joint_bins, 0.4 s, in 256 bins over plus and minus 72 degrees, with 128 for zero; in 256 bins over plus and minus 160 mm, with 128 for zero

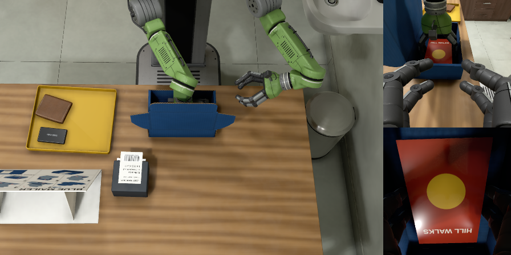R joints -25 1 60 32 37 -114 63, 513 1 837, 0 0 -100, 100 -1 0, 110, tips 18 -64 147, 18 62 147, -18 62 147, -18 -63 146. L joints 30 -5 80 11 120 -151 43, 479 206 972, 0 -89 -46, -100 0 -1, 40, tips 18 28 146, 18 -28 147, -18 -28 147, -18 28 147. Torso joints 740. Base. Camera 1232 -40 2399, -40 4 -92, 2 100 4

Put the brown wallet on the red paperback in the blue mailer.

128 124 142 127 136 114 135 222 128 128 128 128 128 128 128 128 128 128 129 128 128 128 128 128 128 128 128 80 128 128 128 128 128 128 128 128 128 128 128 128 128 128 128 128
